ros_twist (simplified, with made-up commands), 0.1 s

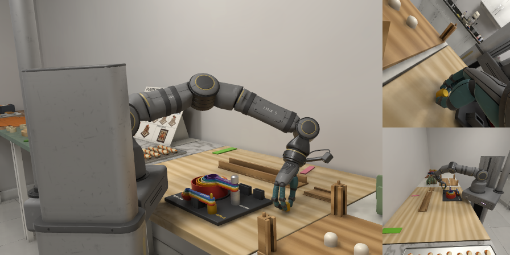R 102 -443 20, -1 0 -100, -73 68 0, 16, tips 13 24 104, 18 52 106, 4 52 105. Base. Camera -932 -373 444, 97 17 -19, 16 -99 -6

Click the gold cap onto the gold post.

twist: {linear: {x: 0.000, y: -0.001, z: 0.088}, angular: {x: 0.00, y: 0.00, z: 0.00}}
gripper: {position: 0.001}
thumb: {thumb_x: 0.000, thumb_y: 0.000, thumb_z: 0.000}
index: {index_x: 0.000, index_y: 0.000, index_z: 0.000}
middle: {middle_x: 0.000, middle_y: 0.000, middle_z: 0.000}
cmd_vel: {linear: {x: 0.000, y: 0.000}, angular: {z: 0.00}}
